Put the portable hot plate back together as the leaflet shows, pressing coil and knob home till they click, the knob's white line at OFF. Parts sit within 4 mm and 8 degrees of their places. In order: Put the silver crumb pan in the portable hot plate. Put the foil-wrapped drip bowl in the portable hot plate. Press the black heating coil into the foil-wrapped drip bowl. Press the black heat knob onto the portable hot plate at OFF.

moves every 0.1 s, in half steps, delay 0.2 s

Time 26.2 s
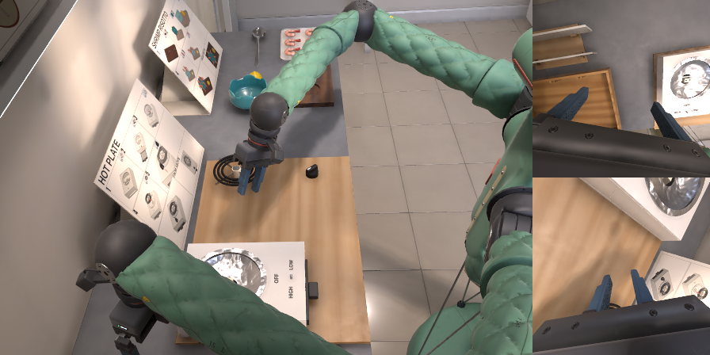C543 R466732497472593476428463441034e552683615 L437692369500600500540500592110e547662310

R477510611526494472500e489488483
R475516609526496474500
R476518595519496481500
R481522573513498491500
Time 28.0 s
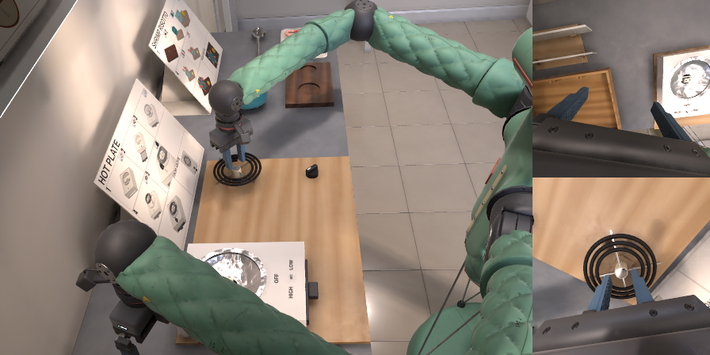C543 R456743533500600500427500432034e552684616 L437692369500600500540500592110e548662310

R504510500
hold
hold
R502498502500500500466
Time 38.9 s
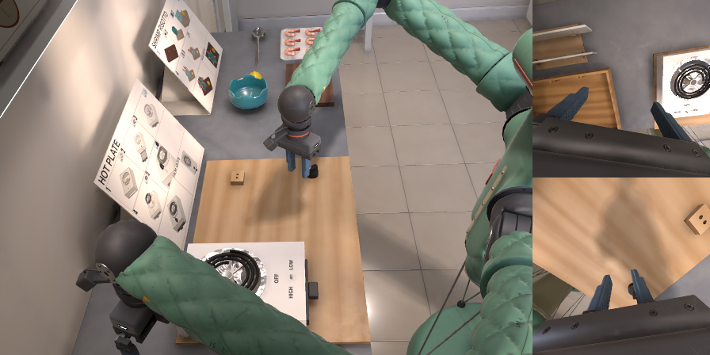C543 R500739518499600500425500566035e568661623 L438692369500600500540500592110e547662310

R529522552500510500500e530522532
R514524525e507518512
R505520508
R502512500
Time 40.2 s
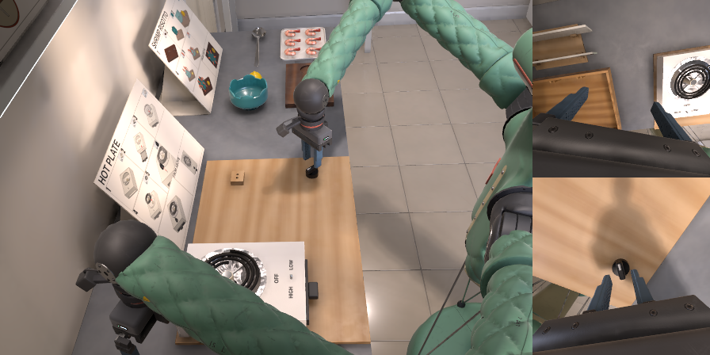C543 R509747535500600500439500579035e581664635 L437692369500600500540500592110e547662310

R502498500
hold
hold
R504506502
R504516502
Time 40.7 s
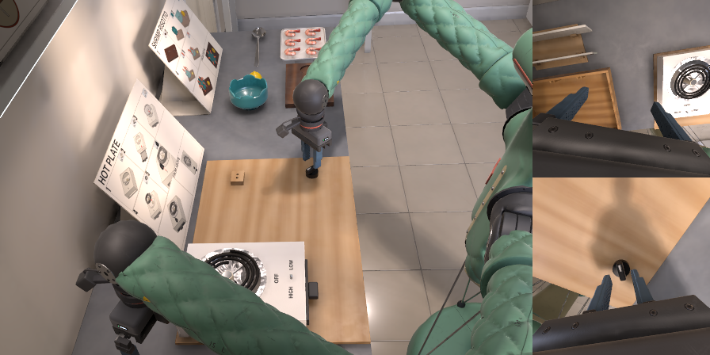C543 R509747534500600500439500579035e580665635 L437692369500600500540500592110e547662310

R502526502
R502528500
R504524500
R504514502
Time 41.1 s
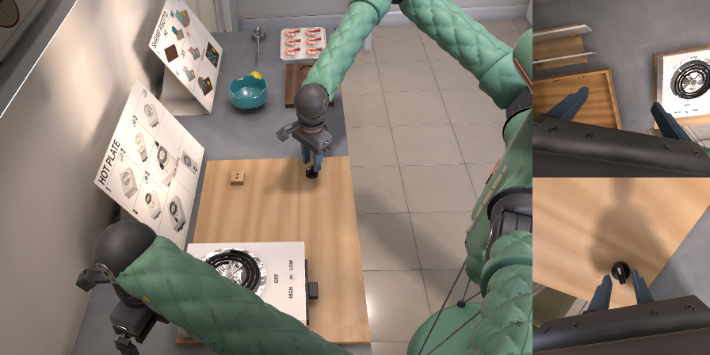C543 R508751535500600500439500579035e580666636 L437692369500600500540500592110e547662310

hold
hold
R502498500500500500466
hold
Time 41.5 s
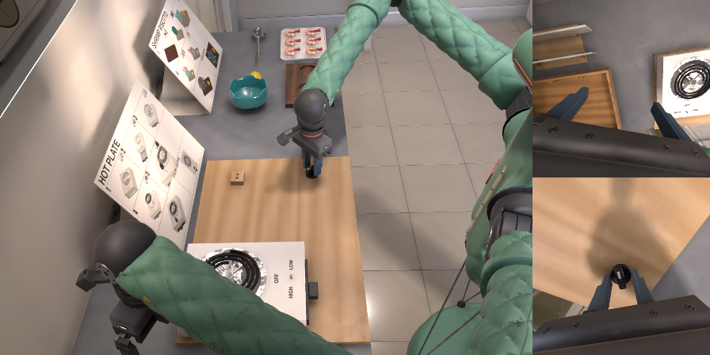C543 R509754535500600500439500579035e579668636 L437692369500600500540500592110e547662310

hold
hold
hold
hold
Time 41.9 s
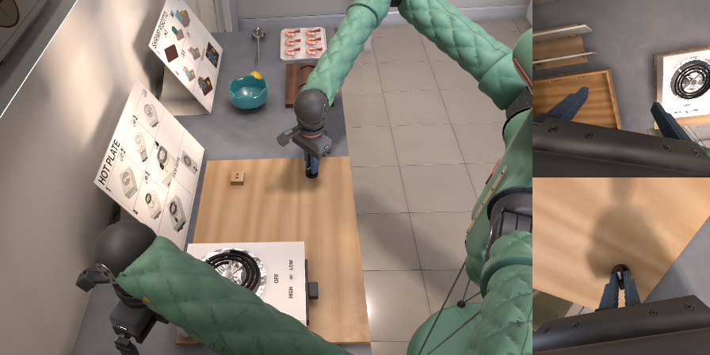C543 R509754535500600500439500579011e579668636 L437692369500600500540500592110e547662310

R502484500
R502474498
R501470492
R499470478e481482479
R495468452500504500500
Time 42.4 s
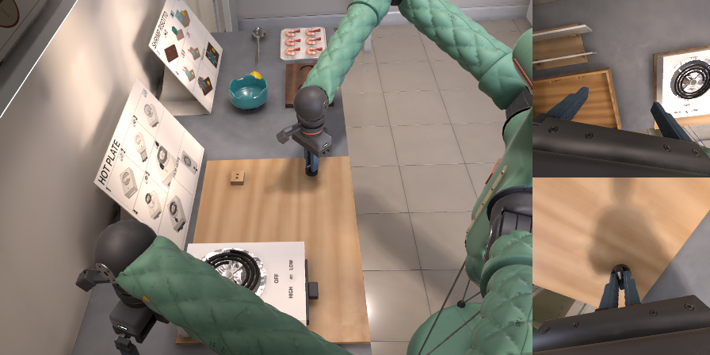C543 R509751534500600500439500579011e579667636 L437692369500600500540500592110e547662310

R489466425500510500500
R486466405500516500500
R485466399500520500500e433470423
R485466397500524502500e433468416
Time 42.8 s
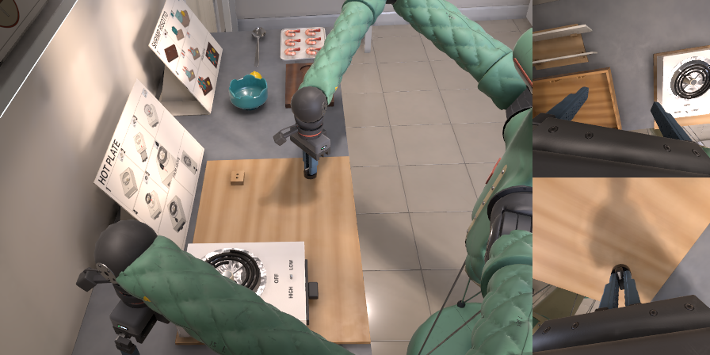C543 R507745522500600500443500582011e573662629 L438692369500600500540500592110e547662310

R485468397500524502500e436472412
R485472399498524500500e440478412
R485472397498524500500
R485472397500524500500
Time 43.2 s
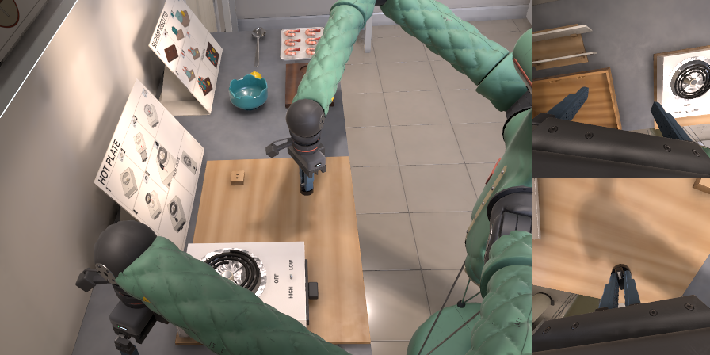C543 R503739501500600501457499590011e561655612 L437692369500600500540500592110e547662310

R483474395500524500500
R483474393498524502500
R483476395498524502500
R485476397500524502500e461484395
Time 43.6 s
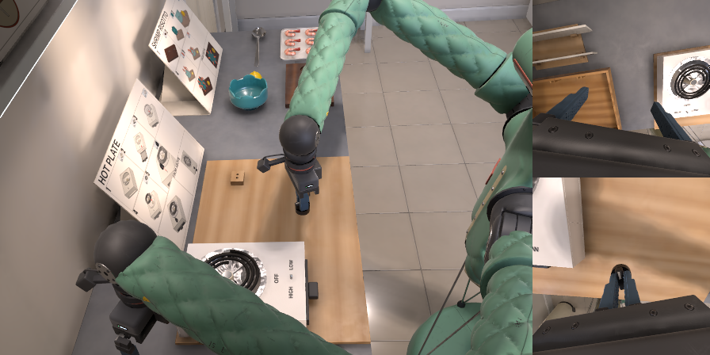C543 R499734478501600500474500597011e551649593 L437692369500600500540500592110e547662310

R483478395500524500500e463486389
R483480393500524500500
R481482395498524500500
R482484401498518502500 L504496502
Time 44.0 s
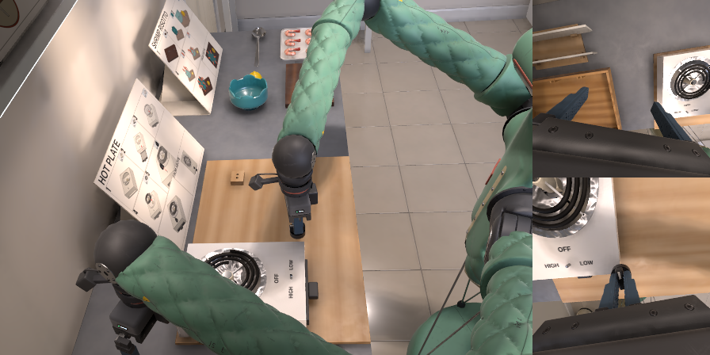C543 R496730456501600500491500600011e544645572 L438692369500600500540500592110e547661310

R486488413500512502500
R490496435
R495506460
R499512484
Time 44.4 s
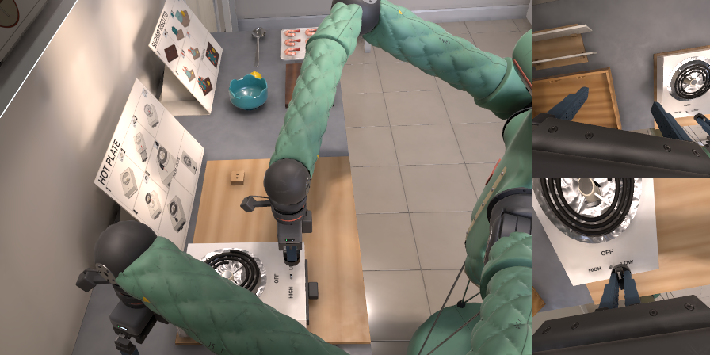C543 R492727436500600501503499600011e540644552 L437692369500600500540500592110e547661311

R502516496
R504514502
R502510500
R502504500
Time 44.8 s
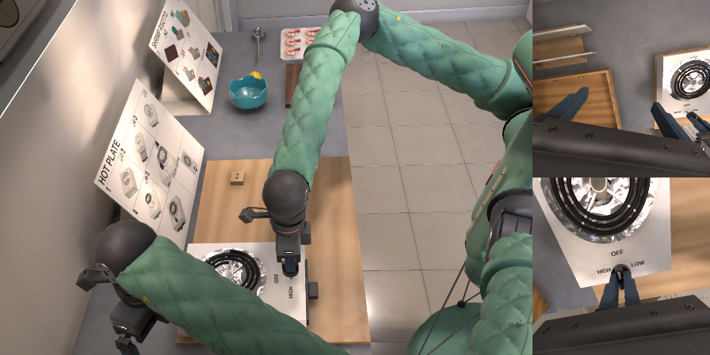C543 R491731432500600500503500600011e538645547 L438692370500600500540500592110e547661311

R502504500
hold
R504500502
hold
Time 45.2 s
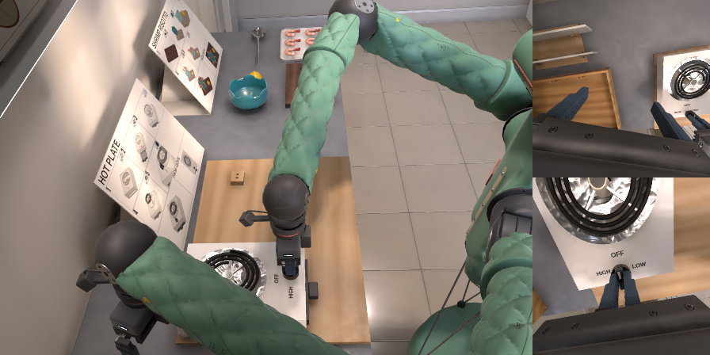C543 R491733432500600500503500600011e538646547 L438692369500600500540500592110e547661311

R502498500
R502498500
hold
hold
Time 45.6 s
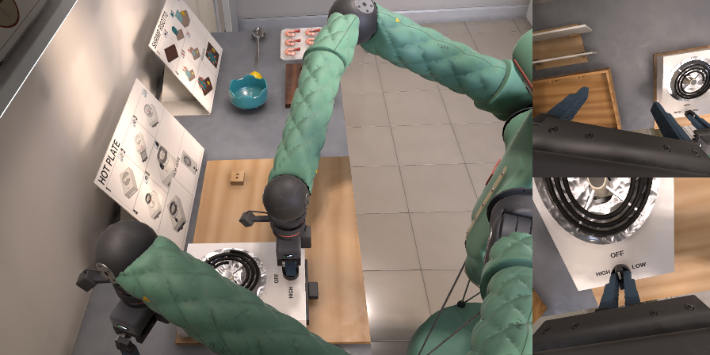C543 R491733432500600500503500600011e537647547 L438692369500600500540500592110e547661311

hold
hold
hold
R504496502
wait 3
R504498500
R504502500
R504504500
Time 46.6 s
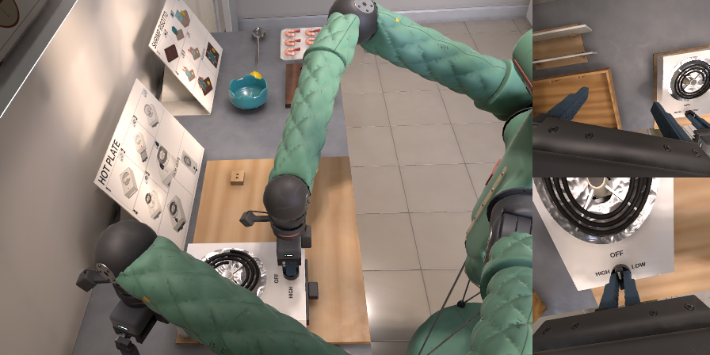C543 R491733433500600500503500600011e538646547 L438692369500600500540500592110e547661311

R502504502498502500500
R502506502
R502508502
hold
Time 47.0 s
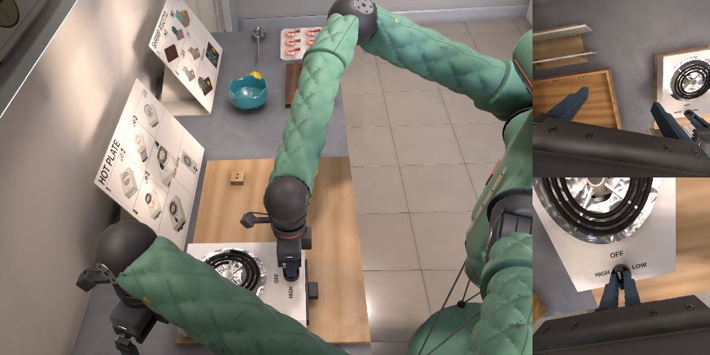C543 R491734433500600500504500600011e537647547 L438692369500600500540500592110e547661311

hold
hold
R504502500
R504510500
R504514502
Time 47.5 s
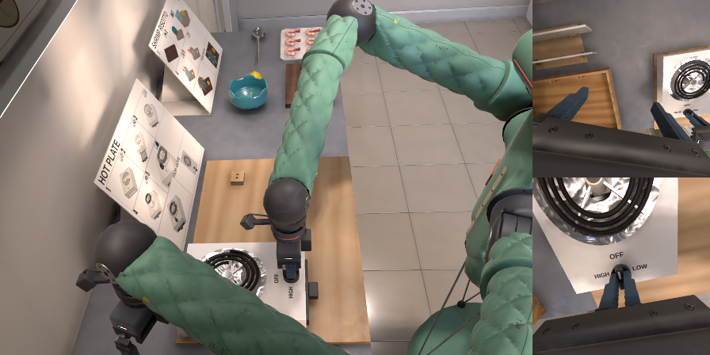C543 R491735433500600499504501600011e537648547 L438692369500600500540500592110e547661311

R504512502
R504514502
R504516502
R504512502
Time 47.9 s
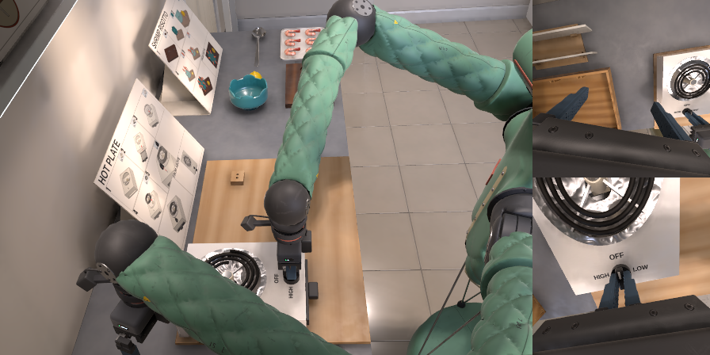C543 R491737432500600499504501600011e537648547 L438692369500600500540500592110e547661311

R504506502
R504502502
R504498502
R504494502
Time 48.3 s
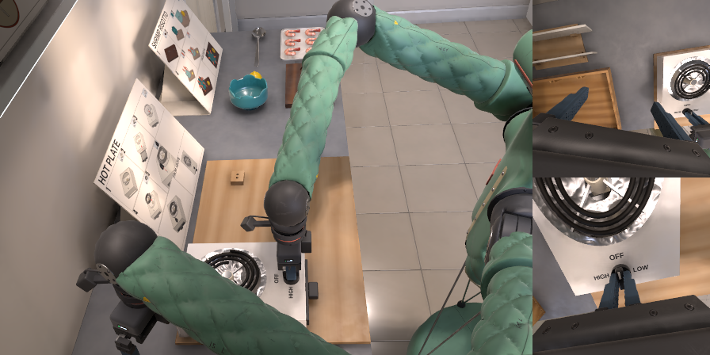C543 R491737432500600499504501600011e536648547 L438692369500600500540500592110e547661311

R504492502
hold
hold
R504496502
R504496502500500500500
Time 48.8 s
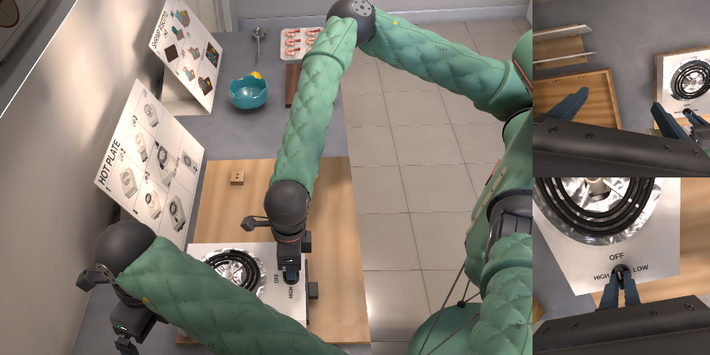C543 R491737432500600499504501600011e537648547 L437692369500600500540500592110e547661311

hold
hold
R504496502500500500519
hold
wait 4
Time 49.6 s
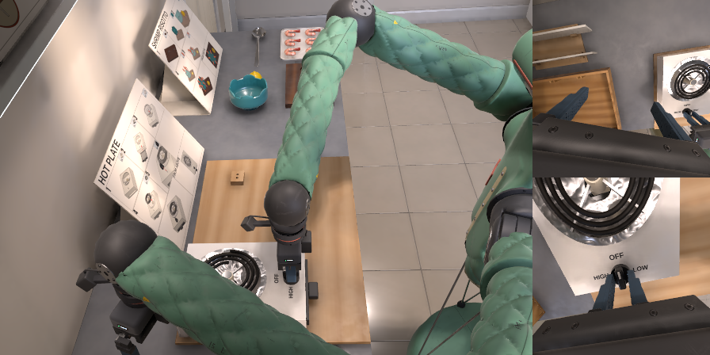C543 R491737433500600500504500600030e537648547 L438692369500600500540500592110e547661311

R502492500
R502478500
R506458500
R512438501
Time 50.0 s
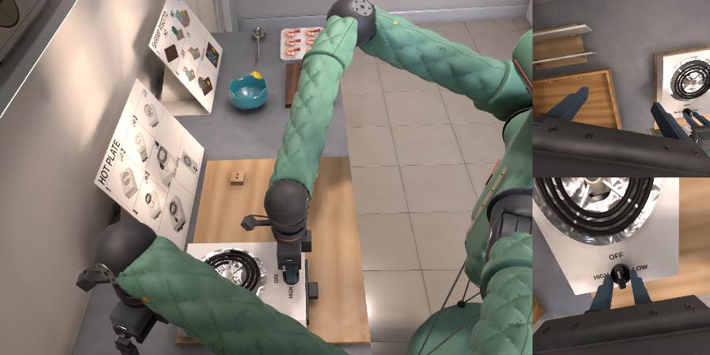C543 R491736433500600500504500600030e537648547 L437692369500600500540500592110e547661311

R520422501500500500540
R530410500500500500540
R534408500500500500540
R530422500500500500540
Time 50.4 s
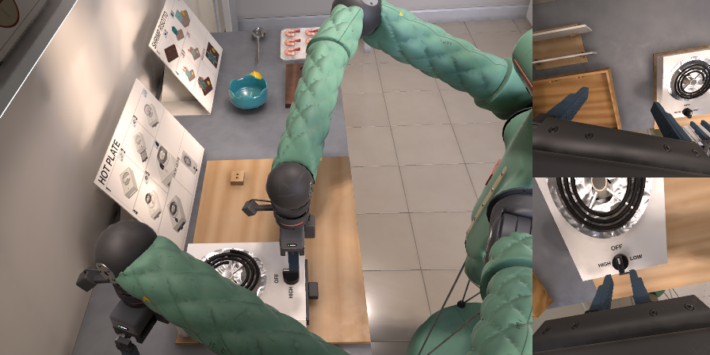C543 R494723432500600499504500600030e540643548 L438692369500600500540500592110e547661311

R520444499500500500540
R510470501500500500534
hold
R504496502
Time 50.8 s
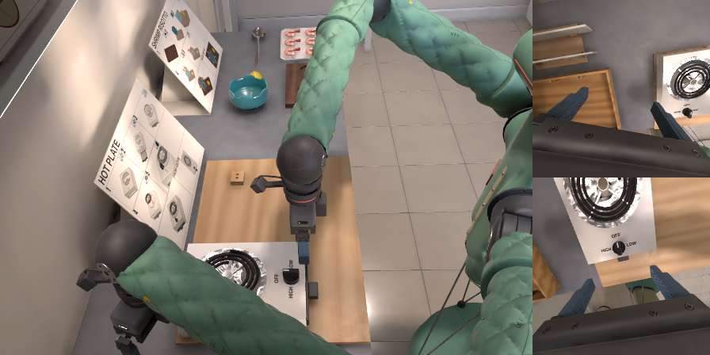C543 R499709432500600499504501600108e544636550 L438692369500600500540500592110e547661311

hold
hold
hold
hold
hold
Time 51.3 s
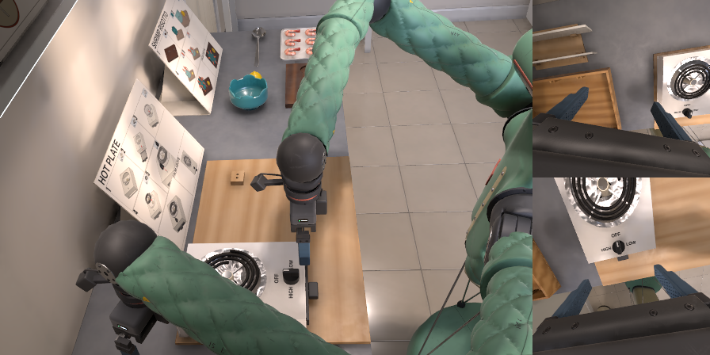C543 R499709432500600500504500600110e545635550 L438692369500600500540500592110e547661311

hold
hold
hold
hold
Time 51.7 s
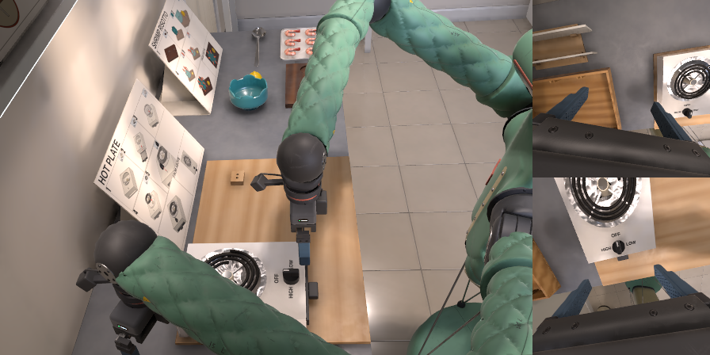C543 R499709432500600500504500600110e545635550 L438692369500600500540500592110e547661311

hold
hold
hold
hold
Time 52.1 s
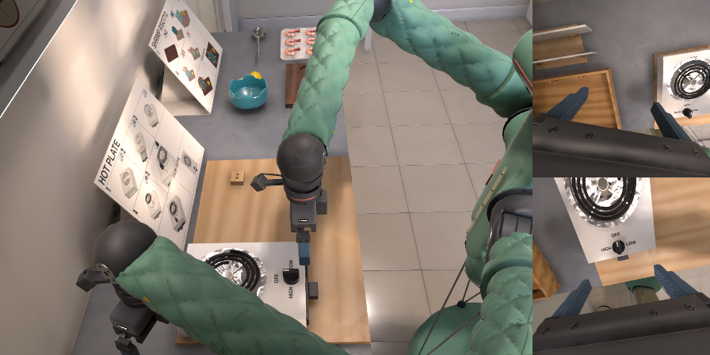C543 R499709432500600500504500600110e545635550 L438692369500600500540500592110e547661311

done
